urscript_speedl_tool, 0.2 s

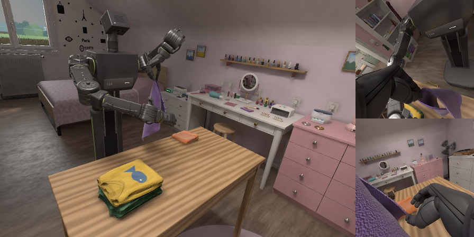R -24 381 917, -9 57 82, 99 0 11, 24, tips 13 21 104, 17 57 105, 4 58 105, -11 58 102, -23 59 92. L -104 175 945, 9 100 0, 99 -9 7, 1, tips 12 -28 106, 15 -42 105, 3 -41 106, -11 -38 102, -23 -40 92. Base. Camera 1387, 3 37 93, 100 -8 0

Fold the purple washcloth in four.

speedl(in_tool([-0.001, 0.003, 0.002, 0.00, 0.00, 0.00]), a=5) # right
rq_move(179) # right
set_thumb([0.000, 0.000, 0.000]) # right
set_index([0.000, 0.000, 0.000]) # right
set_middle([0.000, 0.000, 0.000]) # right
set_ring([0.000, 0.000, 0.000]) # right
set_little([0.000, 0.000, 0.000]) # right
speedl(in_tool([0.000, 0.000, 0.000, 0.00, 0.00, 0.00]), a=5) # left
rq_move(254) # left
set_thumb([0.000, 0.000, 0.000]) # left
set_index([0.000, 0.000, 0.000]) # left
set_middle([0.000, 0.000, 0.000]) # left
set_ring([0.000, 0.000, 0.000]) # left
set_little([0.000, 0.000, 0.000]) # left
set_base([0.000, 0.000, 0.00])
